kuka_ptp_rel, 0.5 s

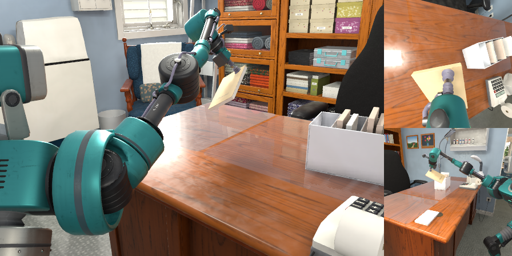R joints 160 31 -91 18 -134 98 2, 607 -487 254, 11 -65 -75, -52 -68 51, 0. Torso joints 203. Camera -430 -375 427, 94 4 -33, 3 -100 -4

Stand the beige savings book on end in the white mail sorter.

PTP_REL {A1 1.71, A2 1.17, A3 -3.83, A4 -3.05, A5 -16.24, A6 -5.15, A7 18.93}
SET_torso({t1 3.9})
